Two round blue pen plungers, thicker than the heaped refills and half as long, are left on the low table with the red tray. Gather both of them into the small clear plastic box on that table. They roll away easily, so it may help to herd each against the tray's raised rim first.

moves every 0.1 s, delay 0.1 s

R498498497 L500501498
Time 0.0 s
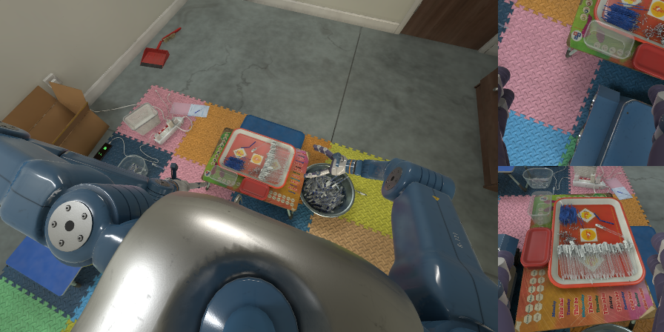C567 R569696340422550538540493591126t500425646i512574647m488574647e588602276 L434681309502590543600501495126t500575645i512426647m488426647e373577288

hold
R499499497
hold
hold
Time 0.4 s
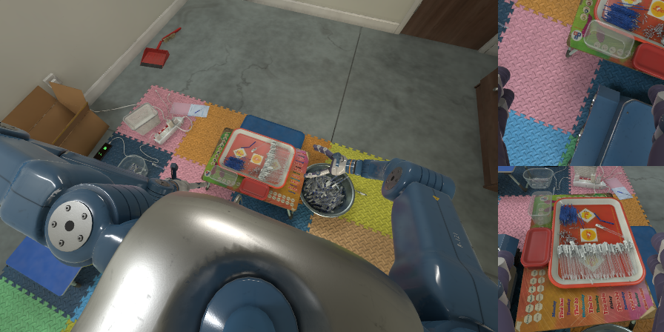C567 R569696341422550538540493591126t500425646i512574647m488574647e588602276 L434681309502590543600500495126t500575645i512426647m488426647e373577288

hold
hold
hold
hold
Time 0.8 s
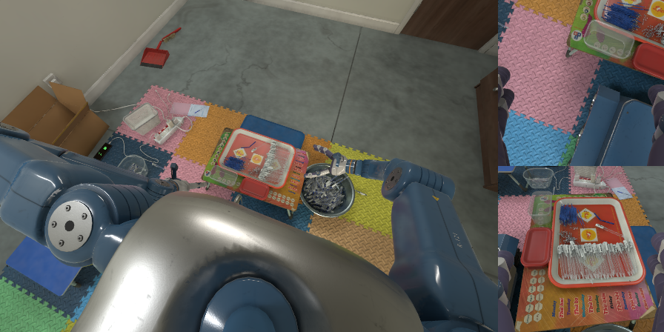C567 R569697340422550538540493591126t500425646i512574647m488574647e588602276 L434681309502590543600500495126t500575645i512426647m488426647e373577288

R498497498 L500502500t500499500i500501500m500501500
R499490500501500501500 L503502507501503499500t500488500i500512500m500512500
R500481504502499502500 L506503515502507499500e516486531
R501469508502498504500 L511503525503511498500t500489500i500511500m500511500e524480542
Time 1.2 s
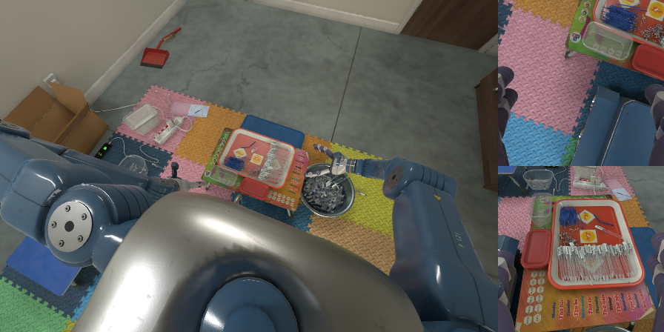C567 R569695341422550538540493591126t500425646i512574647m488574647e588601277 L435681310503590544600500494126t500572646i512429647m488429647e373577289

R501460510502497505500 L515502533504515498500t500493499i500511499m500511499
R501453510502496506500 L518500539504517498500t500494500i500511500m500511500
R501449510503496507500 L519498541504518498500t500494500i500511500m500511500
R501447509503496507500 L520496541504519499500t500494500i500512499m500512499
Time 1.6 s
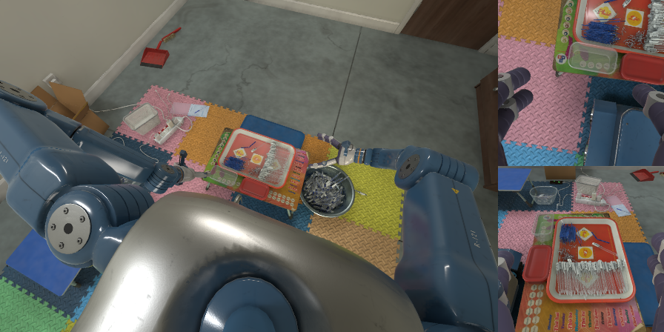C567 R570681345418544536537493593126t500425646i512574647m488574647e590592279 L441682323513588546597499475098t500559646i512445647m488445647e381571302

R500449506502496507500 L519493540504519500500t500493500i500512495m500512495
R500447505502495506500 L520490540504519501500t500492500i500512491m500512491
R500447503502495506500 L520487540504519501500t500491499i500513485m500513485
R500448500502495506500 L520484539503518502500t500491496i500511488m500511488
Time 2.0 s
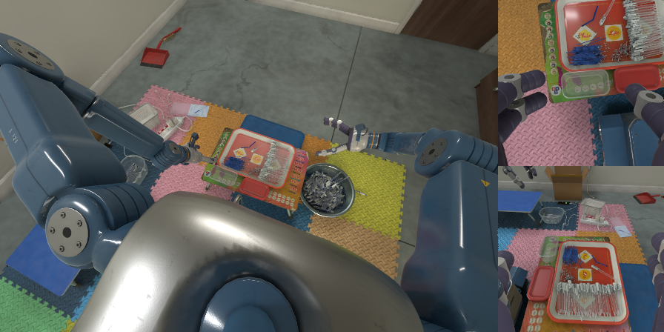C567 R570656350411534532531493595126t500425646i512574647m488574647e592580281 L451678343527585545585501447072t500550646i512462640m488462640e393561314

R500448499502494507500 L520481539503518504500t500491493i500511493m500511493
R500449497502494506500 L520478537503518505500t500491490i500510498m500510498
R499449496502494506500 L520476535503518506500t500487487i500513499m500513499
R499452494501495505500 L518474532503516506500t500489491i500505500m500505500
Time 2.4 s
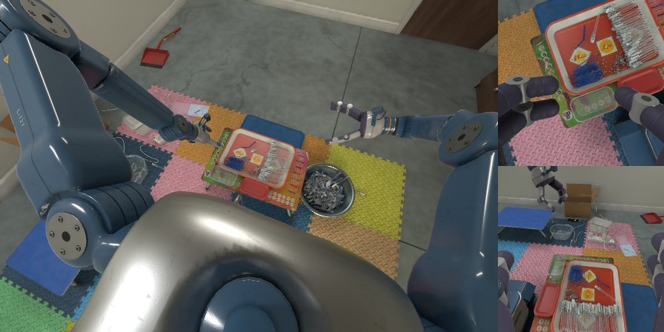C567 R571635350407526525524493597126t500425646i512574647m488574647e593568280 L460670359533585540568508427046t500538637i512475631m488475631e407549321

R499458493501495505500 L516474526503514506500t500491494i500505500m500505500
R499467493501496504500 L512477519502511505500t500494498i500503500m500503500
R499477494501497503500 L507483511501508503500t500495500
R499489496 L502490503501504501500t500491500
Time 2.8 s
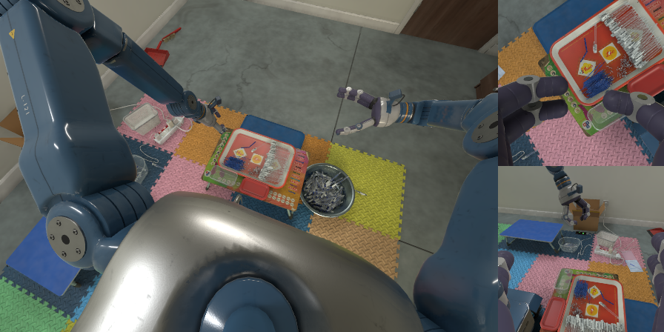C567 R570619348404520519518493598126t500425646i512574647m488574647e594558279 L467661371533587537552515416028t500527629i512482631m488482631e421539324

Lt500493500i500501500m500501500
R498500498500500500500
Lt500500499i500501499m500501499
L496497494500500500500t500496497i500505498m500505498
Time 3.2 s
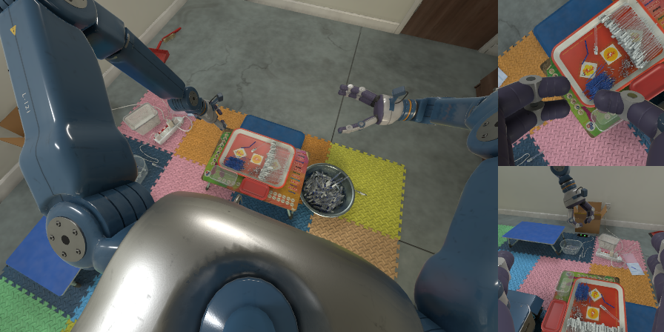C567 R570617348404519518517493598126t500425646i512574647m488574647e594556279 L468660372533587536551516415019t500520629i512483630m488483630e423537324

Lt500499499i500502499m500502499
R499501497 Lt500494497i500505498m500505498
L497497493t500500502i500498501m500498501
hold
